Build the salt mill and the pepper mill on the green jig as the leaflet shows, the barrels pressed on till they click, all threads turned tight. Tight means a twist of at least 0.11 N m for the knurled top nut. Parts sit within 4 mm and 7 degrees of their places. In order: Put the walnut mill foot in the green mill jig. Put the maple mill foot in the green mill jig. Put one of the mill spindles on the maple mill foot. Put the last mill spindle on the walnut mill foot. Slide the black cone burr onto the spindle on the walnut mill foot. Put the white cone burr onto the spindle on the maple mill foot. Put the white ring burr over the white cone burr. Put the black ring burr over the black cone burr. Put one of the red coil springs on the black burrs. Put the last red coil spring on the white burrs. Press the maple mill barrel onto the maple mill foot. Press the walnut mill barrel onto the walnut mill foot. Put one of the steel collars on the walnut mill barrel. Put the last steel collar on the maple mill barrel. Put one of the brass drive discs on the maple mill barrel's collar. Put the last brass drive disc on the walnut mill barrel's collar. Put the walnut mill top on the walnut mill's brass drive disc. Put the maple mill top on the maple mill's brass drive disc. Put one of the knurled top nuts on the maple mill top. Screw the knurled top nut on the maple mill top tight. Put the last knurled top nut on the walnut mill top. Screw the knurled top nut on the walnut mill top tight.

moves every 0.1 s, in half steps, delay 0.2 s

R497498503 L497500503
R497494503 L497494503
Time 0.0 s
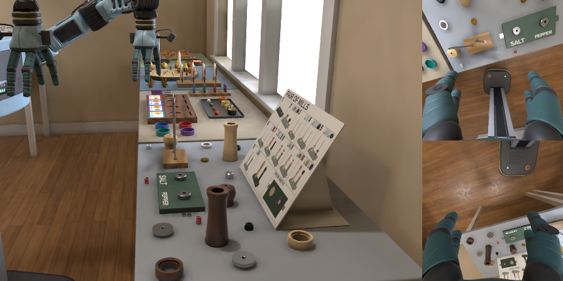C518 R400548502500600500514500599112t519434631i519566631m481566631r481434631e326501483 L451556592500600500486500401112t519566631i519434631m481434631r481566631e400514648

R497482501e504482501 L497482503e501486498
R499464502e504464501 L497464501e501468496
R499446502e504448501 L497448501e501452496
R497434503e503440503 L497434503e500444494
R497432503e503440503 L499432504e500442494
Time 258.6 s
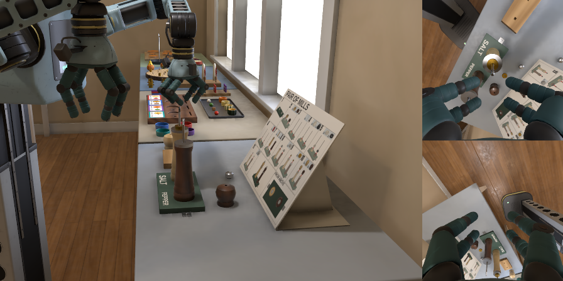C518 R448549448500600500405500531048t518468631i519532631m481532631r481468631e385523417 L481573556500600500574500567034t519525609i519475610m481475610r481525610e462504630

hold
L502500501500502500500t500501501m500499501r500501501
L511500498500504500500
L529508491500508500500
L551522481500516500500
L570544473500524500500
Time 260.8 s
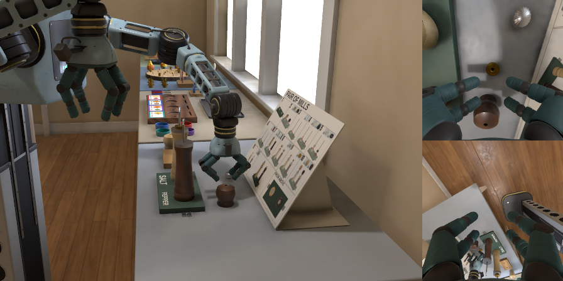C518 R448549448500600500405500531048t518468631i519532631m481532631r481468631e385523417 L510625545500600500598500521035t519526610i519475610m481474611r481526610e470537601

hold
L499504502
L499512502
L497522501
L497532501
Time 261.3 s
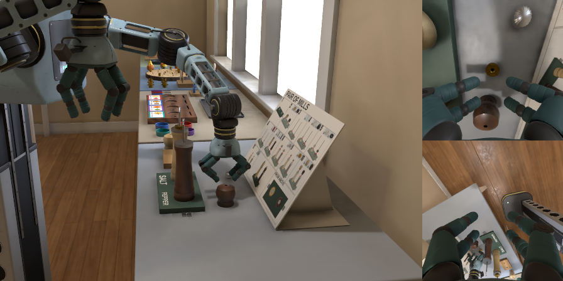C518 R448549448500600500405500531048t518468631i519532631m481532631r481468631e385523417 L511625545500600500598500521035t519526610i519475610m481474611r481526610e470537601

L497538501
L497540501
L497534503
L499524502
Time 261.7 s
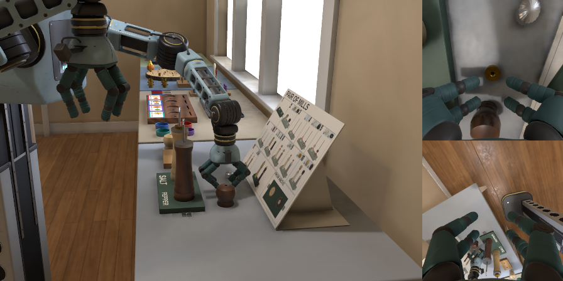C518 R448549448500600500405500531048t518468631i519532631m481532631r481468631e385523417 L510631545500600500598500521035t519526610i519475610m481474611r481526610e469540600

L497514501
hold
hold
hold
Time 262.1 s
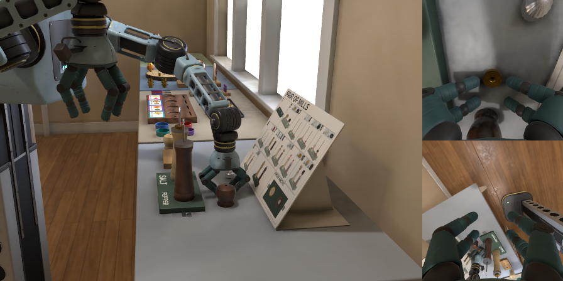C518 R448549448500600500405500531048t518468631i519532631m481532631r481468631e385523417 L511635545500600500598500521035t519526610i519475610m481474611r481526610e468543598

hold
Lt500496499i500504500m500503499r500497499
hold
Li500504500
Lt500494499i500506499m500502499r500495499
Li500506499m500506499r500494499
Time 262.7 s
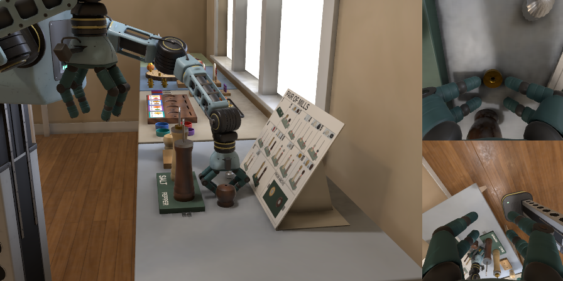C518 R448549448500600500405500531048t518468631i519532631m481532631r481468631e385523417 L510635545500600500598500521030t519523610i519477610m481476610r481524610e468543598

Lt500495500i500506500
Lt500495500i500505500m500505500r500495500
Lt500501500i500499500m500505500r500495500
Lt500501500m500505500r500495500
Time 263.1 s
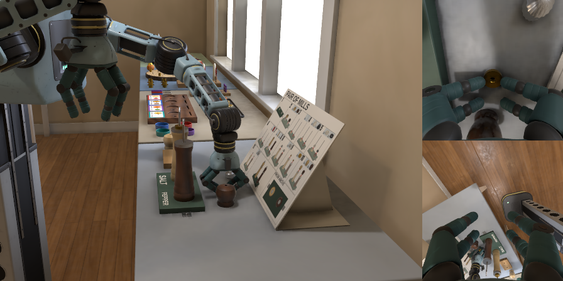C518 R448549448500600500405500531048t518468631i519532631m481532631r481468631e385523417 L510635545500600500598500521019t519518609i519483609m481480609r481519609e468543598

Lm500505500r500495500
Lm500505500r500495500
Lt500498499i500503499m500502499r500498499
Lt500495498i500507497m500504497r500496497
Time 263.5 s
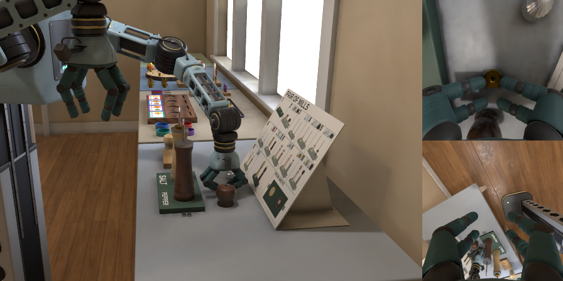C518 R448549448500600500405500531048t518468631i519532631m481532631r481468631e385523417 L510635545500600500598500521019t519518609i519483609m481486609r481513609e468543598

Lt500493496i500511494m500507494r500493494
L499498502t500493496i500511494m500507494
L499494502m500505497r500495497
L499480502
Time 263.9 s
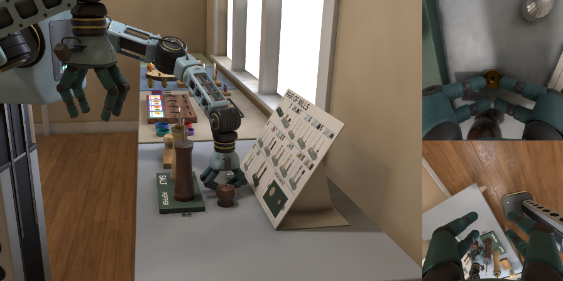C518 R448549448500600500405500531048t518468631i519532631m481532631r481468631e385523417 L510635545500600500598500521017t519516609i519484609m481491607r481509606e468543598

L497462503
L497436503
L497408501
L499384502e514430526
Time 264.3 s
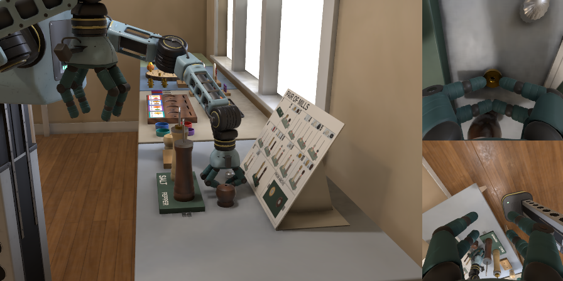C518 R448549448500600500405500531048t518468631i519532631m481532631r481468631e385523417 L511632545500600500598500521016t519516609i519484609m481493605r481506605e469541599

L499368502e509420530
L497360501
L494356500499502502500
L486360493
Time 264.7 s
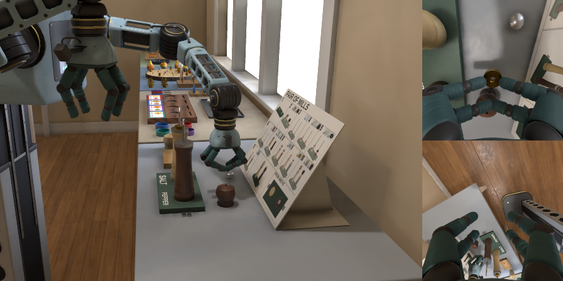C518 R448549448500600500405500531048t518468631i519532631m481532631r481468631e385524417 L511616545501600500598499521016t519516609i519484609m481493605r481506605e471531604

L472366482
L456376468
L438384453
L426394445
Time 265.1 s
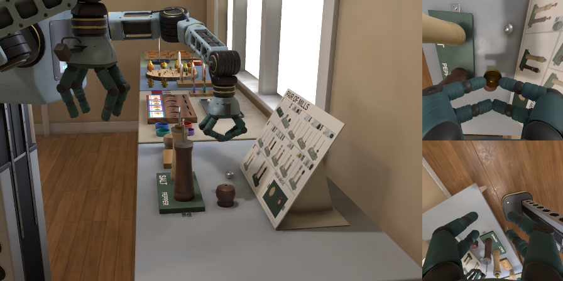C518 R448549448500600500405500531048t518468631i519532631m481532631r481468631e385523417 L509593544501600500598500520016t519516609i519484610m481493605r481506605e471519608

L418402438i500512492
L415418435
L413442434
L425472442
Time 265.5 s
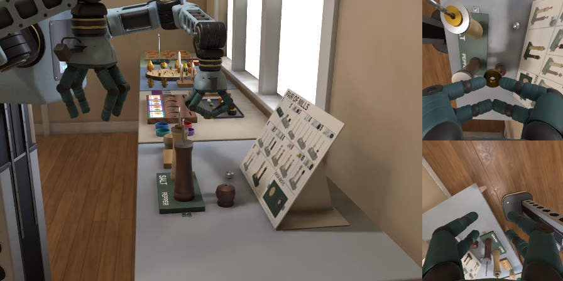C518 R448549448500600500405500531048t518468631i519532631m481532631r481468631e385523417 L499576535501600500598500521016t519516609i519484609m481493605r481506605e470510606

L441502456
L462518474
L479522488
L491516497
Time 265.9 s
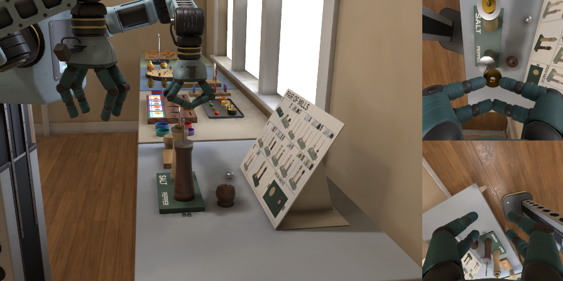C518 R448549448500600500405500531048t518468631i519532631m481532631r481468631e385523417 L486569525500600500598500520016t519516609i519484609m481493605r481506605e469506600

hold
hold
hold
hold
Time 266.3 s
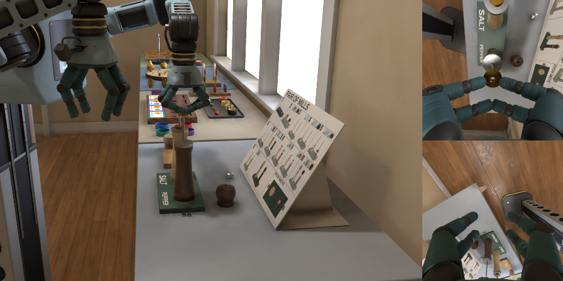C518 R448549448500600500405500531048t518468631i519532631m481532631r481468631e385523417 L484572523500600500598500520016t519516609i519484609m481493605r481506605e469507598

L497502503t500492496i500514490m500504497r500496497
L497506503
L497510503i500515489m500505497r500495497
L497512501t500491495
L497512501
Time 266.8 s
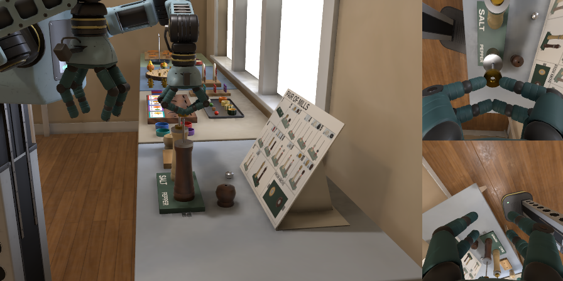C518 R448549448500600500405500531048t518468631i519532631m481532631r481468631e385523417 L484573523500600500598500520016t519516609i519484609m481494605r481506605e469508598

L497512501
L499512502
L499512504
L499510504
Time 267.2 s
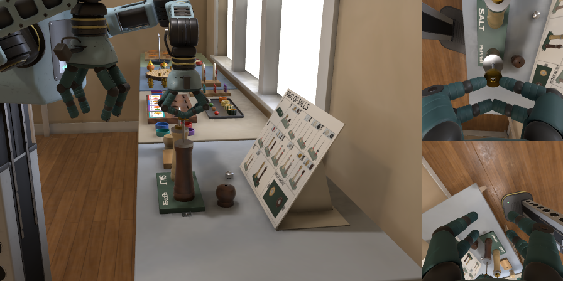C518 R448549448500600500405500531048t518468631i519532631m481532631r481468631e385523417 L484575523500600500598500520016t519517610i519484609m481494605r481505605e469508598

hold
hold
hold
hold
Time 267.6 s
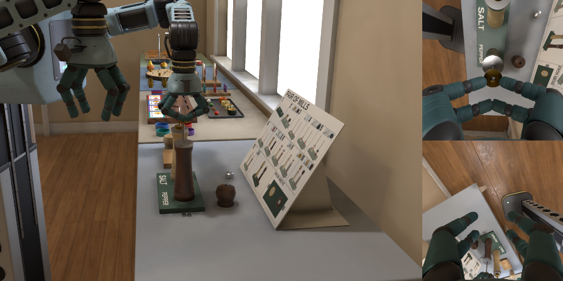C518 R448549448500600500405500531048t518468631i519532631m481532631r481468631e385523417 L484577523500600500598500520016t519517610i519484609m481494605r481505605e469509598

L497510501
L497524501
L497544501
L497558501
L497556503
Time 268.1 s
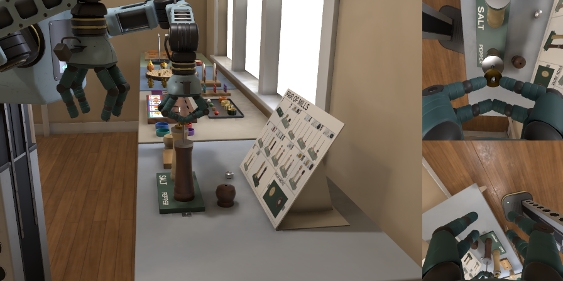C518 R448549448500600500405500531048t518468631i519532631m481532631r481468631e385523417 L484579523500600500598500520016t519517610i519484609m481494605r481505605e470511597

L499548504501500498500e501516490
L499532504
L499522504
hold
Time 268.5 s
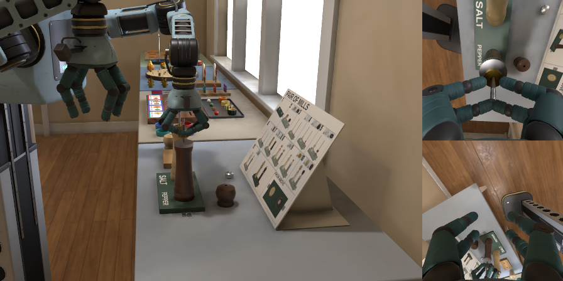C518 R448549448500600500405500531048t518468631i519532631m481532631r481468631e385523417 L484587523500600500598500520016t519517610i519484609m481494605r481505605e470514596

hold
hold
hold
Lt500493496i500511493m500503498r500497498
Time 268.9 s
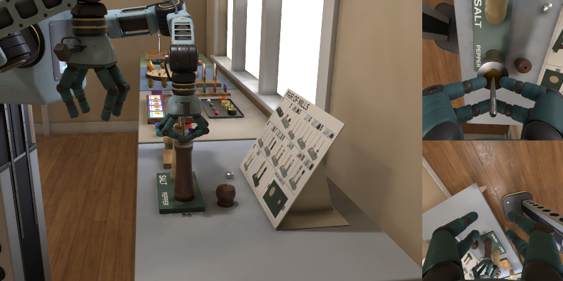C518 R448549448500600500405500531048t518468631i519533631m481532631r481468631e385523417 L484590523500600500598500520016t519517610i519484609m481494605r481505605e470515596

Lt500497499i500504498m500501499r500499499
Lt500501500i500499500m500499500r500501500
Lt500504500i500497500m500497500r500503500
Lt500506500i500494500m500495500r500505500
Lt500509501i500490501m500485503r500516503
Lt500506500i500493500m500485503r500516503
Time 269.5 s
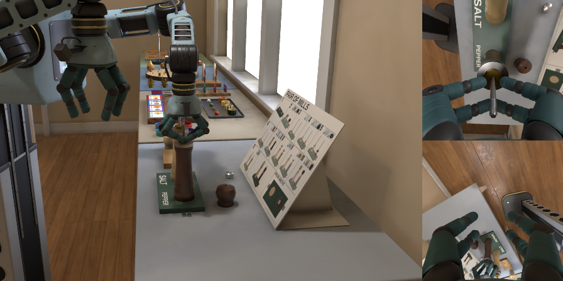C518 R448549448500600500405500531048t518468631i519532631m481532631r481468631e385523417 L484590523500600500598500520018t519518610i519484609m481492606r481507605e470515596

Lt500503500m500488503r500513503
Lm500493502
hold
L497498501r500502501
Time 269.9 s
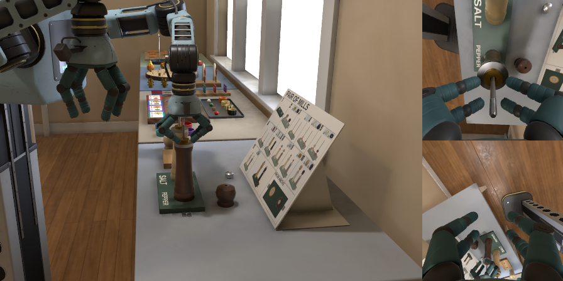C518 R448549448500600500405500531048t518468631i519532631m481532631r481468631e385523417 L484590523500600500598500520034t519526610i519475610m481478608r481522608e470515596

L497490501
L497476501
L497456501
L497440503
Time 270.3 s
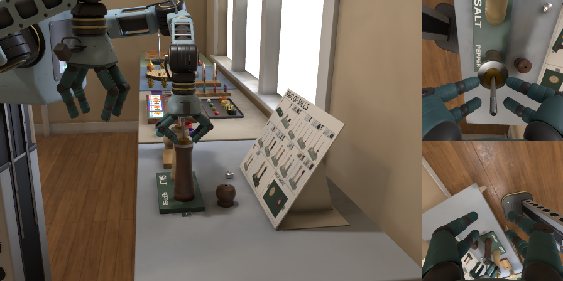C518 R448549448500600500405500531048t518468631i519532631m481532631r481468631e385523417 L484590523500600500598500520035t519526610i519475610m481475609r481525609e470514596

L497428501
L499426504
L499436502
L499452504
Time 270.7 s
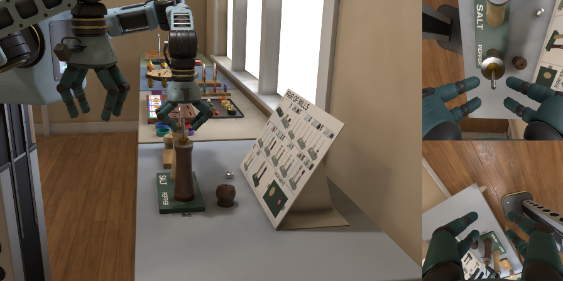C518 R448549448500600500405500531048t518468631i519532631m481532631r481468631e385523417 L484580523501600500598499520035t519526610i519475610m481475609r481525610e470511597

L497470501
hold
hold
hold
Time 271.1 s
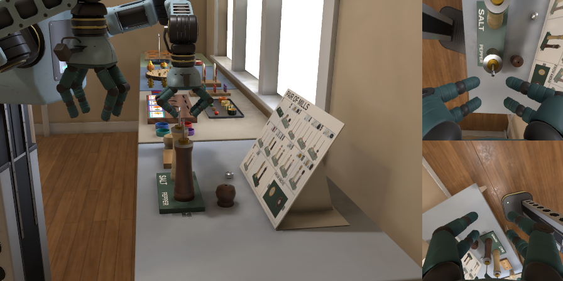C518 R448549448500600500405500531048t518468631i519532631m481532631r481468631e385523417 L484573523500600500598500520035t519526610i519475610m481475609r481525610e469507598

hold
Lt500501502i500498503m500498503r500502503
Lt500510512i500489512m500489512r500511512
Lt500523519i500475520m500475520r500525520
Lt500531518i500466518m500466518r500534518
Lt500529509i500471511m500471511r500529511
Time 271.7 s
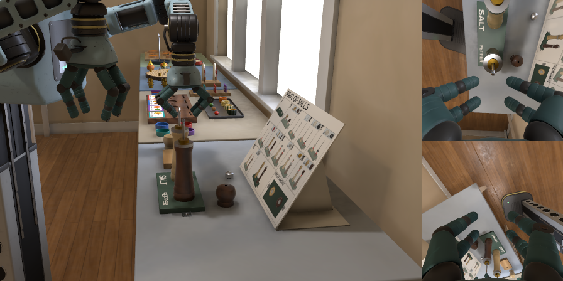C518 R448549448500600500405500531048t518468631i519532631m481532631r481468631e385523417 L484572523500600500598500520040t519528614i519472613m481472613r481528613e469507598

hold
Lt500508500i500491500m500491500r500509500
hold
Lt500501500
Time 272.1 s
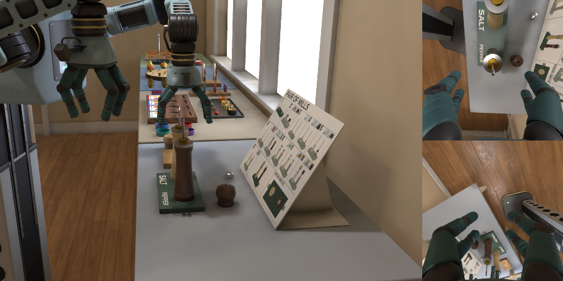C518 R448549448500600500405500531048t518468631i519532631m481532631r481468631e385523417 L484572523500600500598500520110t519564631i519438632m481438632r481562632e469507598

L501500498t500488500i500511500m500512500r500489500
L505500491i500512500m500512500r500488500
L518500472t500490499i500511499m500511499r500489499
L535502448t500490499i500510499m500510499r500490499
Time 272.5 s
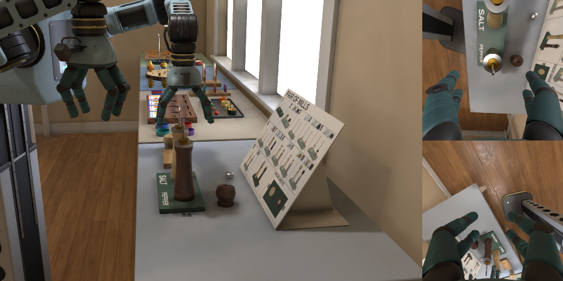C518 R448549448500600500405500531048t518468631i519532631m481532631r481468631e385523417 L484572523500600500598500520104t519559632i519439632m481440632r481561632e469507597

L551516437t500489500i500511500m500511500r500489500
L566534438t500488500i500512500m500512500r500488500
L576558458t500489500i500512500m500512500r500488500
L582580484t500496500i500507500m500507500r500493500
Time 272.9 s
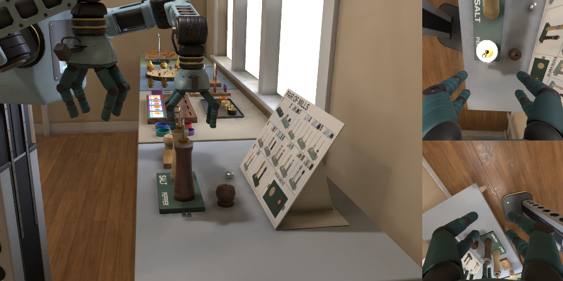C518 R448549448500600500405500531048t518468631i519533631m481532631r481468631e385523417 L490574515500600501598500520077t519546631i519452631m481453631r481548631e468509589

L580596513t500485498i500524497m500524497r500476497
L569604539t500495500i500508500m500508500r500492500
L556608559t500501500i500499500m500498500r500501500
L542608576
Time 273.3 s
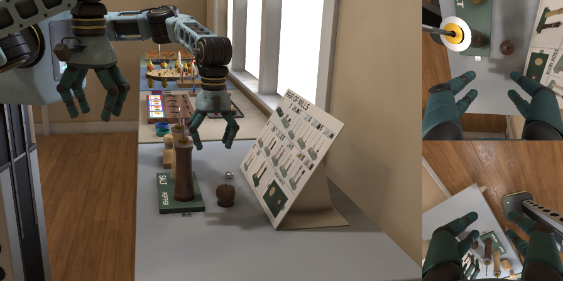C518 R448549448500600500405500531048t518468631i519532631m481532631r481468631e385523417 L505589513499600501598501520043t519531630i519472630m481472630r481528630e467521578

L527602575
L518594565t500501500
L509574548
L505552529500498500500i500499500r500501500
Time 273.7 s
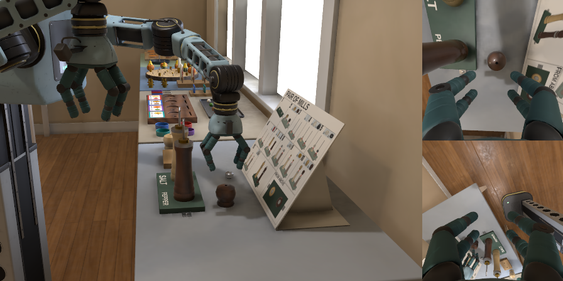C518 R448549448500600500405500531048t518468631i519532631m481532631r481468631e385523417 L510604523500600500598500520057t519537631i519464631m481464631r481536631e468528583

L499530515
hold
hold
hold
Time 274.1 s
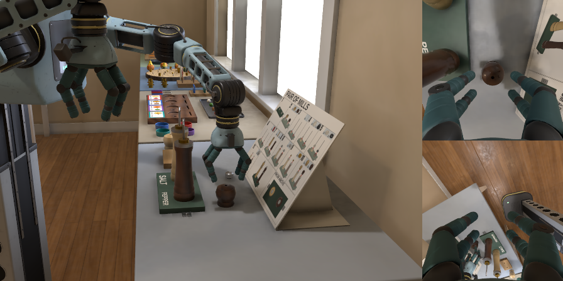C518 R448549448500600500405500531048t518468631i519532631m481532631r481468631e385523417 L511613527500600500598500521057t519537631i519464631m481463631r481536631e469532586

hold
L499506502
L499516502
L497530501
L497544501
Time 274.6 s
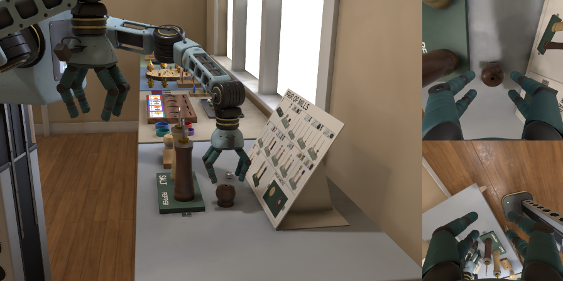C518 R448549448500600500405500531048t518468631i519532631m481532631r481468631e385523417 L511613527500600500598500521057t519537631i519463631m481463631r481537631e468533586

L497552503
L497554503
L497546503
L497534501
